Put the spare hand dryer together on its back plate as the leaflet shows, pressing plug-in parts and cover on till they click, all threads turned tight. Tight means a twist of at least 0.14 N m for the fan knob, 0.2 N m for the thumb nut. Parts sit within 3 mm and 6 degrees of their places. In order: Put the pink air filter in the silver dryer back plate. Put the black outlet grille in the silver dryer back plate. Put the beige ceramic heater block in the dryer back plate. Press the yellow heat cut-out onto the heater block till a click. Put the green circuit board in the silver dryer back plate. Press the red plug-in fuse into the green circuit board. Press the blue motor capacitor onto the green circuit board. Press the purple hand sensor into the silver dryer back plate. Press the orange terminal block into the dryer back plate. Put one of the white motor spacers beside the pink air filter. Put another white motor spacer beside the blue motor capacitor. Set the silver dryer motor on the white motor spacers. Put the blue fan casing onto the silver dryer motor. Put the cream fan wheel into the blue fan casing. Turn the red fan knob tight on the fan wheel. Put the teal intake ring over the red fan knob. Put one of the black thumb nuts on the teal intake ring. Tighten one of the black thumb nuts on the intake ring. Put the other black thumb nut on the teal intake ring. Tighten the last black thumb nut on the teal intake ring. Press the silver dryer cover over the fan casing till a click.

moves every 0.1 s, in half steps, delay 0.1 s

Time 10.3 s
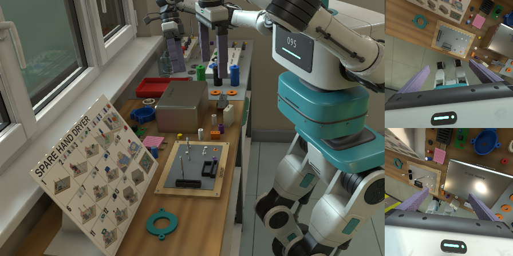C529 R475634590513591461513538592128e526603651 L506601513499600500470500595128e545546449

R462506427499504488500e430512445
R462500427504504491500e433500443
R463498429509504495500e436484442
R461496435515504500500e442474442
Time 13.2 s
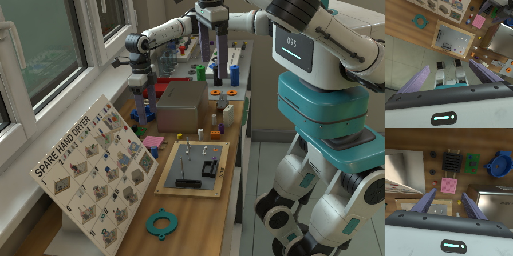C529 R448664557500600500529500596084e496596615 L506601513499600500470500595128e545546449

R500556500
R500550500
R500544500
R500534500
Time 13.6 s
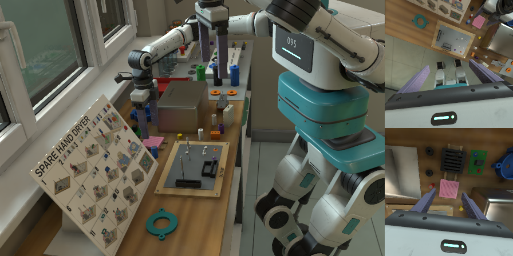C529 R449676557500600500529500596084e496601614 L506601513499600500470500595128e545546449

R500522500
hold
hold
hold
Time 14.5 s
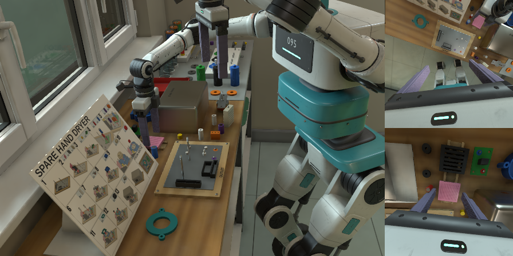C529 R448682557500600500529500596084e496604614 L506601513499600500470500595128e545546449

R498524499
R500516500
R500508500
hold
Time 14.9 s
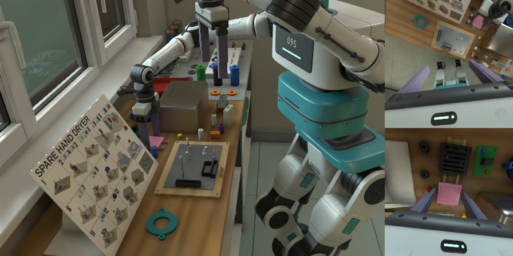C529 R448686557500600500529500596084e496605613 L506601513499600500470500595128e545546449

hold
R500500500500500500477
hold
hold
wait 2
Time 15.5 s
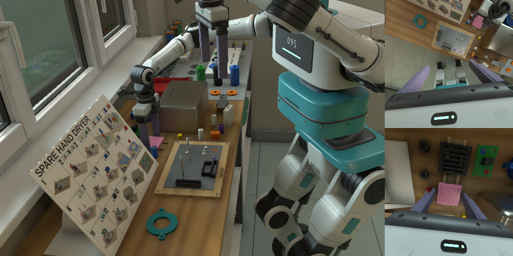C529 R448686557500600500529500596072e496605613 L506601513500600500470500595128e545546449

hold
hold
hold
R500490500 L500500500500500500460
R500478500 L500500500500500500460
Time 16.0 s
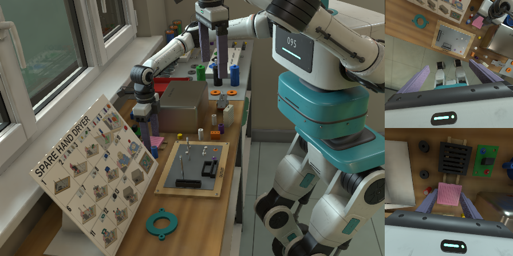C529 R448686557500600500529500596069e496605613 L506601513500600500470500595128e545546449

R500458500 L500500500500500500460
R503442497498502499500
R514434484494510493500 L494508499505500502460
R526432470489520486500 L484516497514500504460
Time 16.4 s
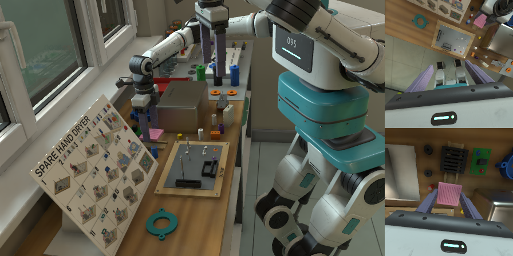C529 R450674555502600498532502595069e496601614 L506601513499600501470498595084e545547448

R544432449479534478500 L470530493525500507460
R557432435472546470500 L459542493536500512469
R561432426469550467500 L453546493542500514500
R560432423467550466500 L450546494545500513500
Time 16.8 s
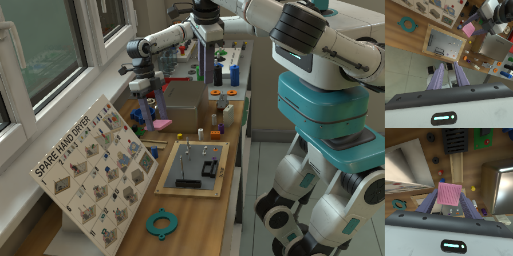C529 R461659542517596476561509579069e497599616 L498610511491596526472473592032e545558433

R560430423466552468500 L450548494545500513500
R559430425466552468500 L451548492542500514500e521580433
R555430428469550467500 L454544491542500514500e526578441
R549434432470546469500 L456538492538500512500e523582453
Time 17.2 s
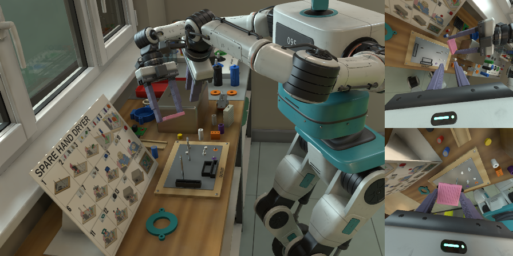C529 R473643526523581446588506547069e500601623 L487620510483581556476442578032e549576418

R536452448477534477500 L466528494529500508500e515564471
R522470470485520485500 L480518496517498505500
R510484487492510492500 L490508498507498503500
L496502498502500501500
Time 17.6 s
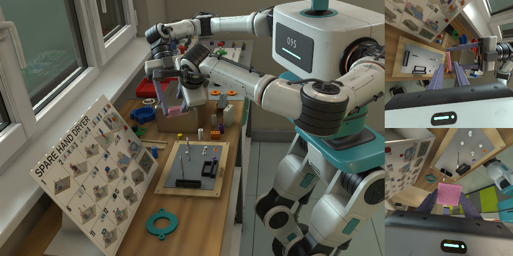C529 R479636518521571433596499530069e503601627 L482624509479571567479430568032e552586413

L500500500
L502500501500500500500
hold
L499502502
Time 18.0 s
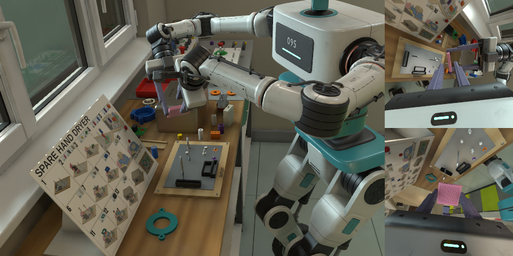C529 R479636518521571433596499529069e503601627 L482624509479571567479429568032e552586413

L497508507
L495516517
L492526527
L490532533501500498500
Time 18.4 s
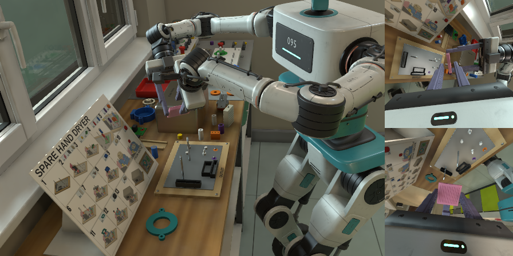C529 R479636518521571433596499530069e503601627 L481628512479571567479429568032e549587415

L492530529
L494522519
L496510509
hold
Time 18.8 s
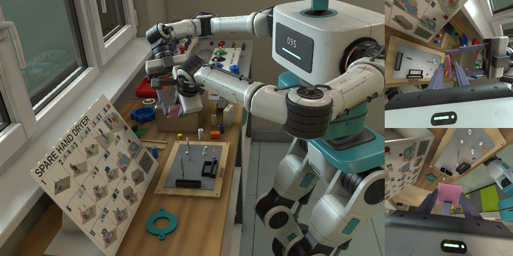C529 R479636518521571433596499530069e503601627 L479632517480571568479429567032e546589418

hold
L500500500500500500468
hold
hold
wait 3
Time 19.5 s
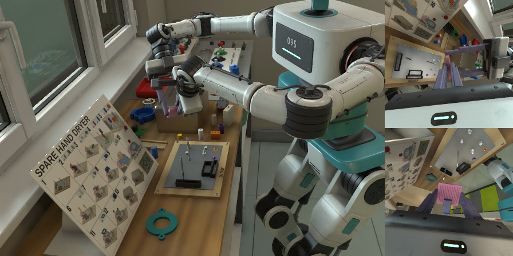C529 R479636518521571433596499530069e503601627 L479632517480571568479429567009e546589418

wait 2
R500500500499500502523
hold
R500500500500500500500
hold
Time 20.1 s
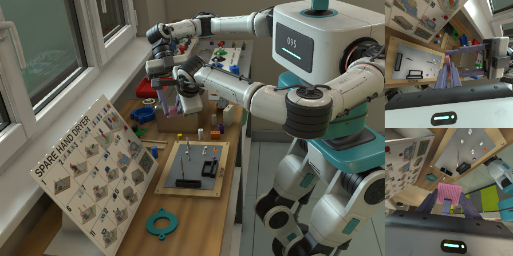C529 R479636518521571432596500530088e503601627 L479633517479571568479429567009e546589418

hold
hold
R498496504
R496486514
R488478527502502501500
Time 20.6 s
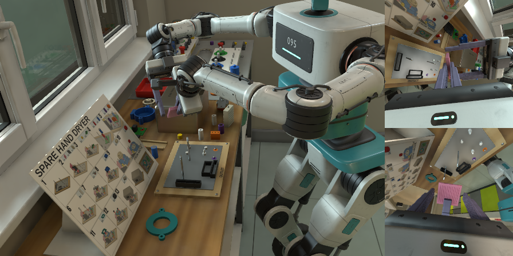C529 R479635519521571433596500530092e503601628 L479633517480571568479429567009e546589418

R474472543504504500500
R456484555511510500486 L502502496497502501500
R437508560517518501500 L502506490491506500500
R423530562524524500500 L503514479481512498500
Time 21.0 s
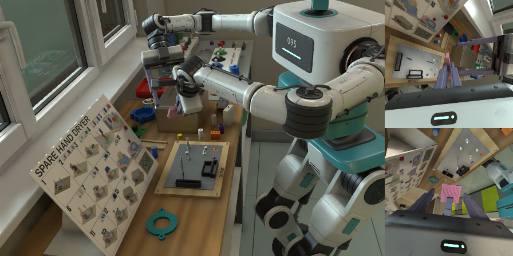C529 R471631529517575436597499524092e504598630 L479633516480572567480430569009e546589419

R414542563529526499500 L504522467469518497500
R411546564530526500500 L505528454460522498500
R411544564530528502500e485484478 L505530450457524499500e478462534
R413544565530528502500e484484476 L505528450457526499500e480460537
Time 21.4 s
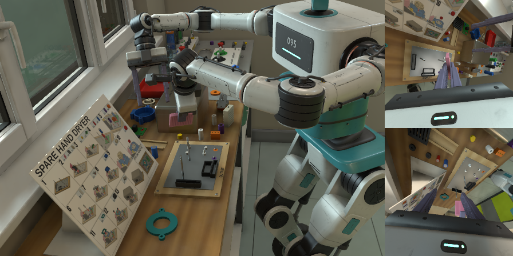C529 R453640543507586450600495504078e502595626 L480638508490586549490450586009e542583425

R413544565530528502500e481486468 L505528450455526498500
R413546565528528501500 L503528449455526498500
R416544564528526501500 L503530449457524499500
R429546552525522502500 L502540455463520499500
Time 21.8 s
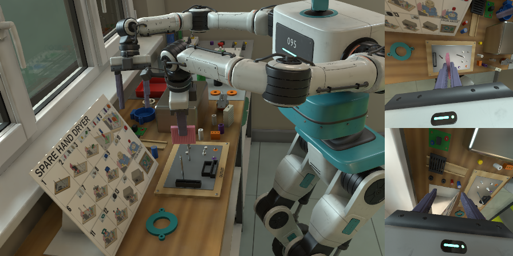C529 R434650557498595469598496482078e497593617 L481644497498598519508481598009e537577434

R452550536518516504500 L502552466472516499500
R472554518510510502500 L503562479481510498500
R489558506 L500560491491504500500
R497558501 L499556497497502501500e494520504
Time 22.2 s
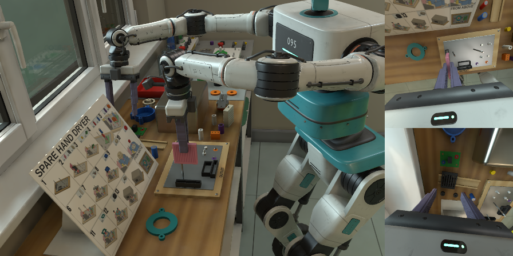C529 R424661564495598480596499471078e495597612 L481656490500600500518500598009e534580438

R500558500 L501550498
R500558500 L502540501
R501556498 L500528500
R500544500 L500516500
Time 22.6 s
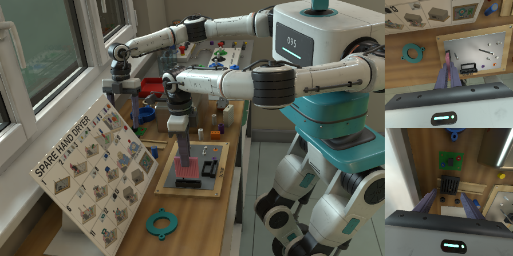C529 R424674564495598480596500471078e495602611 L481666490500600500519500598009e534584438

R500530500
R500516500
R500508500
hold
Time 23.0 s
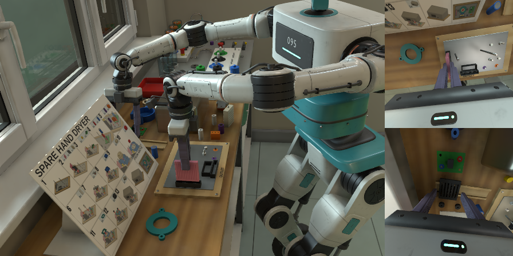C529 R424680564494598480596500472078e495604610 L481668490500600500519500598009e534585438

hold
hold
L499502502
L499506502
L499512502
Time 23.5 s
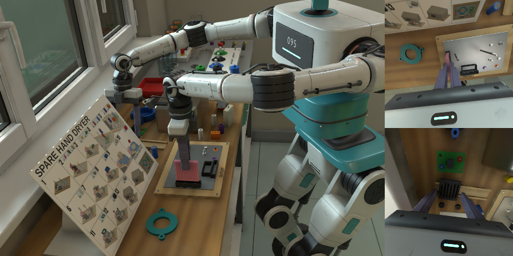C529 R424680564494598480596500472078e495604610 L481668490500600500518500598009e533585438

L500516500
L502518501
L500518500
L500520500
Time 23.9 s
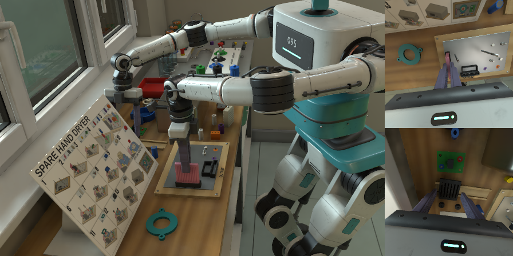C529 R424680564494598480596500472078e495604610 L481671490500600500518500598009e533587438

L500518500
L500516500
hold
hold
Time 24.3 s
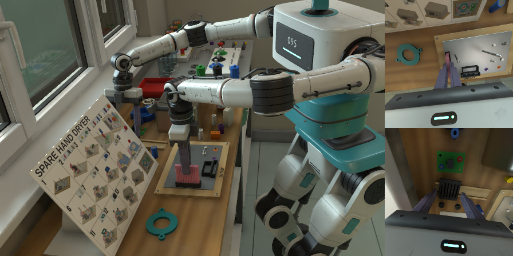C529 R424680564494598480596500471078e495604610 L481672490500600500518500598009e533587438

hold
L500516500
L500522500
L500526500
L500526500
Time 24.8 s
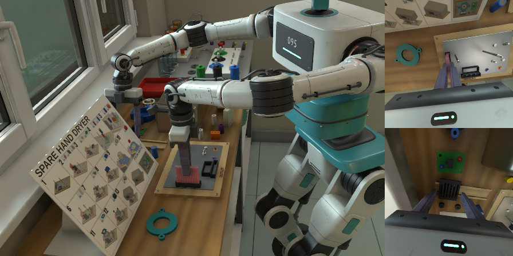C529 R425680564494598480596500471078e495604610 L481673490500600500518500598009e533588439

L500528500
hold
hold
L500530500
R498502499 L500532500
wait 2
L500516500
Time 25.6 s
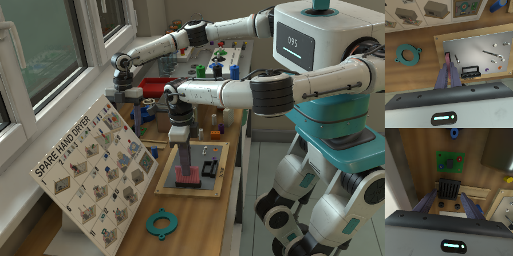C529 R425680564494598480596500472078e495604610 L481673490500600500518500598009e533588439

L500504500500500500511
L500500500e503492497
Le499494502
hold
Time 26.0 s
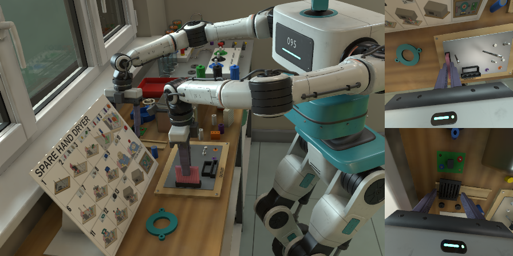C529 R424680564494598480596500471078e495604610 L481673490500600500518500598009e533588439

hold
hold
R500502500 L500498500
R500508500 L500490500
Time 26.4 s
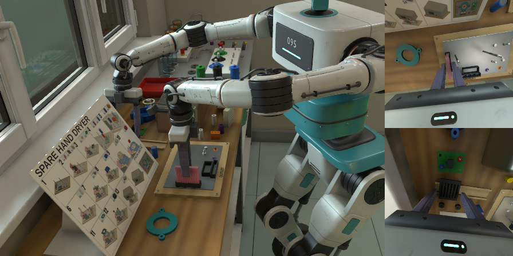C529 R424680564494598480596500471078e495604610 L481673490500600500518500598020e533587439

R500514500 L500480500
R500522500 L500464500
R500528500 L500450500
R500524500 L502442501
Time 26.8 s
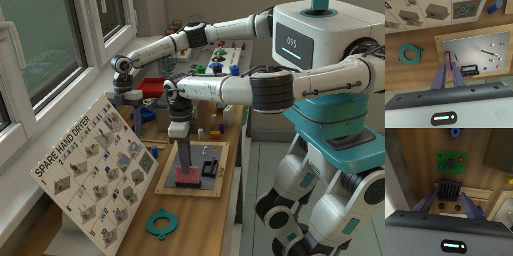C529 R424684564494598480596500471078e495606609 L481667490500600500518500598020e534584438

R500518500 L503438503502496501510e509462495
L506434511509482504500
R500502500 L510432522516468507500
L516430533524452510500
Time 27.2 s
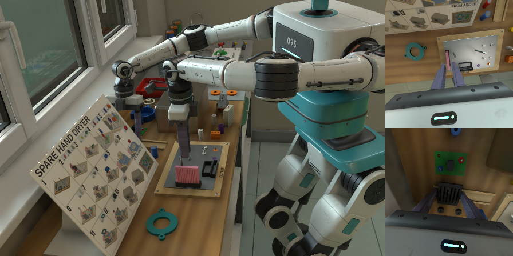C529 R424687564494598480596500471078e495607609 L482653492497600504509496599020e537576434

L519428541529440513500
L521426542531434514500e541464457
L519426541531432514500e542458464
L519424541533434514500
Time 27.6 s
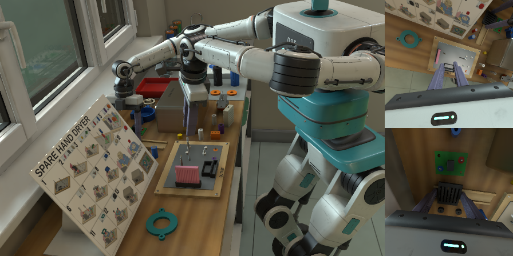C529 R424687564494598480596500472078e495607609 L487636501480596521467473590030e545568425

L518424538533434514500
L517426536532436512500
L516432533530440511500
L513450525522454510500
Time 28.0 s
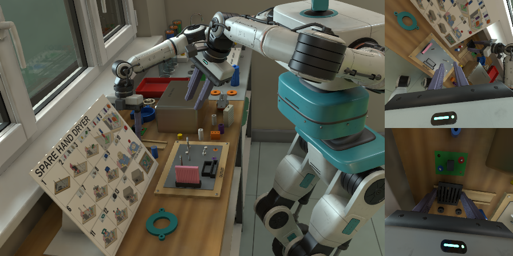C529 R424687564494598480596500472078e495607609 L491620509458586528434450556030e552559423

R500502500500500500482 L509468515513472506500
L503486508508486501500e507482505
Le504492502
R500500500 L500500500500500500500
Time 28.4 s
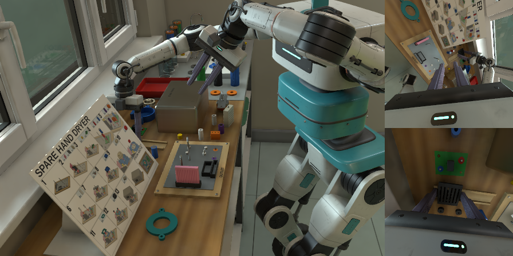C529 R424687564494598480596500471078e495607609 L492614512449582527427442538030e554555424

hold
L498500499
hold
hold
hold
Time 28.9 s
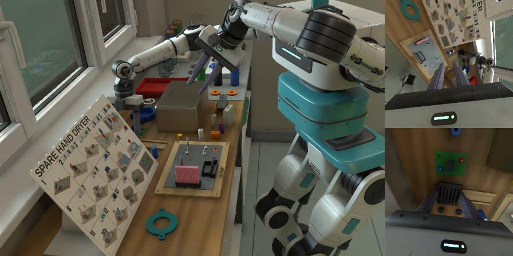C529 R424687564494598480596500472069e495607609 L492614512449582527428443538030e554555424

R500490500
R501478498
R504460495501504498500
R513446490503512493500
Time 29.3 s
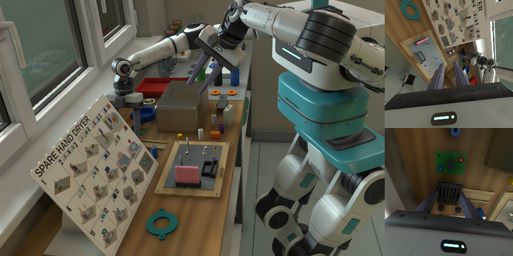C529 R425684564494598480596500471069e495606609 L492614512449582527428443538030e554555424

R528436480506524485500
R542430468510534478500
R554430460512542473500
R561434455512548468500
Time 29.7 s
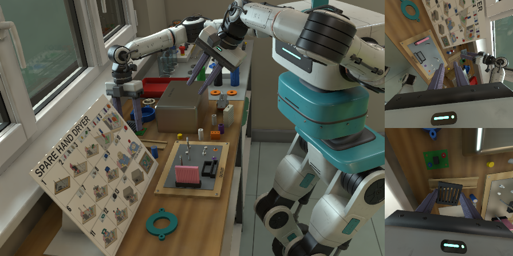C529 R433667557505599487584489448069e493598606 L492614512449582527428443538030e554555424

R565440452513554464500
R569446447516558463500
R573450442516558463500
R573450442514560463500
